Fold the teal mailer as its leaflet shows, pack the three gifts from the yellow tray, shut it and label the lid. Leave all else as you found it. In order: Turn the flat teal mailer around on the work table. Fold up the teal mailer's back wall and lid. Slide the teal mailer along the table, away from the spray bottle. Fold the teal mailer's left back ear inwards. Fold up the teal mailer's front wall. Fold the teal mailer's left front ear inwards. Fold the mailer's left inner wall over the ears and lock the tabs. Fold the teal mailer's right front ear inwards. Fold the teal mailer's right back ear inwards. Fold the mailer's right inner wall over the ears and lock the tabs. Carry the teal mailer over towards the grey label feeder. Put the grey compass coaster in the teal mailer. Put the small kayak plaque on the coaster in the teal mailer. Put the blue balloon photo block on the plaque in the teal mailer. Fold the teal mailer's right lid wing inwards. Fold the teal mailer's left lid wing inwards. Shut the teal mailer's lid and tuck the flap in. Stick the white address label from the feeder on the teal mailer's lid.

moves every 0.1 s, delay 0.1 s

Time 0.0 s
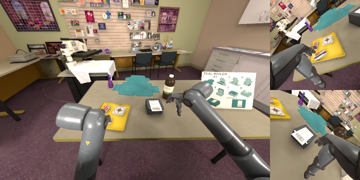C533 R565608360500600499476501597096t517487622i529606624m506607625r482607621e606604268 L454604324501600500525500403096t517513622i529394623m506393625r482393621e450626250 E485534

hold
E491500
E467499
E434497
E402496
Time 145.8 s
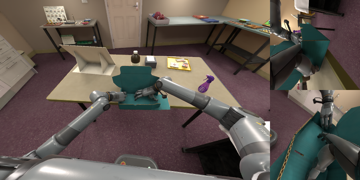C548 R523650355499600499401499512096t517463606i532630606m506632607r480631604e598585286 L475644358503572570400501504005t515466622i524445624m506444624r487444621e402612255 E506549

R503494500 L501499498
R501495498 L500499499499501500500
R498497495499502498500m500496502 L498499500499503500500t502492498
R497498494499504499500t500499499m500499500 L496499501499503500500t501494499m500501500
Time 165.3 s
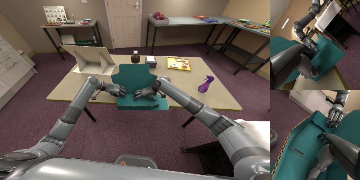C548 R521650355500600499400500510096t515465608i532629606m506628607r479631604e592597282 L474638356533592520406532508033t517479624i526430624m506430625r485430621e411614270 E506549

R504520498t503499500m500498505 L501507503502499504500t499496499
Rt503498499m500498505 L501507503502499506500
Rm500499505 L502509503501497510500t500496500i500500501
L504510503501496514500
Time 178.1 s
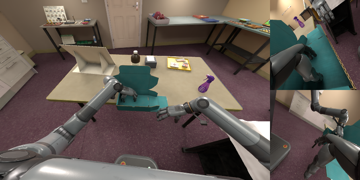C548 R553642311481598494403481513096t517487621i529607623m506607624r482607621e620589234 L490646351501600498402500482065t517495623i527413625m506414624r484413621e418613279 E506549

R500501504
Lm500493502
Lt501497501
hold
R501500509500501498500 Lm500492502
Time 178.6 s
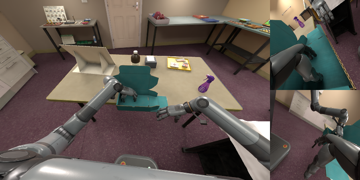C548 R553642312481598494403481513096t517487621i529607623m506607624r482607621e620589235 L490646351501600498402500482065t517495623i527413625m506414624r484413621e418613279 E506549

R503498523499502495500
R501497533498503493500 Lt501497500i500501500
R496499536498503491500 Lm500491502
R489501535499503490500
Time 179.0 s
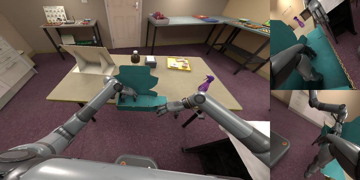C548 R553641320487599494402488516096t517487621i529607623m506607624r482607621e619590242 L490646351500600498402500482065t517494624i527412625m506414624r484413621e418613279 E506549

R483501533499502490500
R479503531499501491500r500501499 Lm500490502
R477505529499500492500 Lt500496500
R476506526500499494500
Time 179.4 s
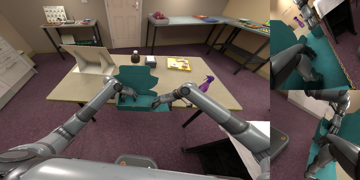C548 R547641333501600492402503519096t517487621i529607623m506607625r482607621e613592259 L490646351501600498402500482065t517494624i527412625m506414624r484413621e417613279 E506549

R474507521501498496500
R472507510501498498500 Lm500490502
R471506495 Lm500489503
R477505488500499500500
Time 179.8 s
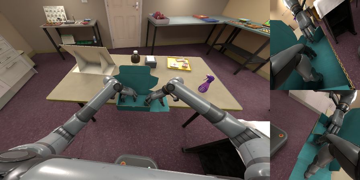C548 R537644341508599492402509516096t517487621i529605624m506606624r482608620e605595270 L490646350501600498402500482065t517494623i527413625m506413624r484413621e418613279 E506549

R489505492i500502499m500502500 Lt501497501
Ri500502499 Lm500489502
Rm500503500
hold
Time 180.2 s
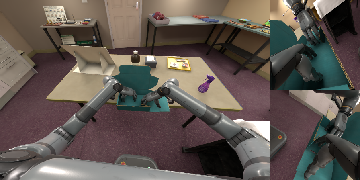C548 R530644338508599494402509516096t517487621i529606623m506606624r482608620e603596270 L490646351501600499402501482064t517494624i527413625m506413625r484413621e417613279 E506549

Rm500504500
Lm500488501
hold
Rm500504500
hold
Rm500505499 Lm500487501
hold
Ri500499500
Ri500498500 Lt500498500
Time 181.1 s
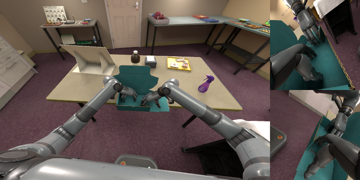C548 R530644338508599493402509516096t517487621i529606623m506609624r482608620e603596270 L490646351501600498402500482064t517493624i527413625m506413625r484413621e417613279 E506549

Ri500497501m500503500
Ri500497501
Ri500496501m500502500
Ri500496501 Lt500499500
R507503505i500496501m500502500
R520502513499501499500i500496501
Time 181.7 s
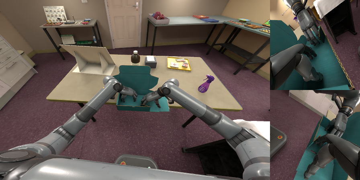C548 R530644338508599493402509516096t517487621i529601624m506609624r482608620e603596270 L490646351501600498402500482064t517493624i527413625m506412624r484413621e417613279 E506549

R531500512499502500500i500496501m500499501
R535496497498503502500i500503500
R537493490499505503500i501507498m500497500
R540492500501510501500i501508498 Lt500499500
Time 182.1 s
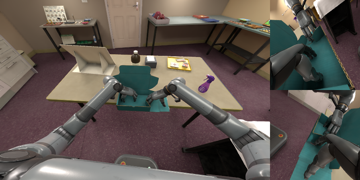C548 R542643339506599492402508518096t517487621i528598625m506610624r482608620e608594266 L490646350501600498402501482065t517493624i527413625m506412624r484413621e418613278 E506549

R541492517502514500500m500498500
R538492532503513500500
R532493542504510501500 Lt500499500
R524495548504508501500 Lt500500501
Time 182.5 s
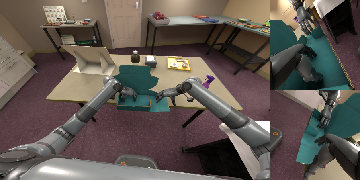C548 R559638344504600495407505535096t517487621i529606623m506607624r482608620e614590260 L490646351501600498402501482065t517494623i527413625m506412624r484413621e417613279 E506549

R514500550503507501500
R501505549502506501500
R488509534501504502500
R478512508502502504500 L499515499498500500500m500489502
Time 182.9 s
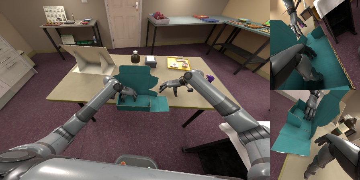C548 R565637365501600499411501546096t517487621i529606623m506607624r482608620e607590272 L490646351501600498402500482065t517494624i527413625m506412624r484413621e417613279 E506549

R478512485502500503500 Lt500499500i500502500m500497501
R485508470500500500500 Lt500495500i500504500m500501500
R488505466499500497500 Lt500493500i500505500m500503500
R481506468497500495500 Li500503500
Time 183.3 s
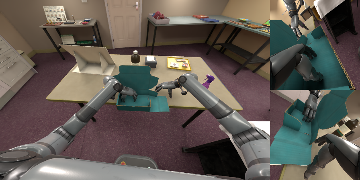C548 R557641360498600501412498547096t517487621i529606623m506607624r482608620e607593268 L490646350501600498402500481065t517494624i527414625m506412624r484413621e417613279 E506549

R472507475496500494500 L498515499t500494500i500501500
R465508484497499495500 Lt500495500
R461508490497499496500 L497515499t500496500i500499500m500501500
R461508491
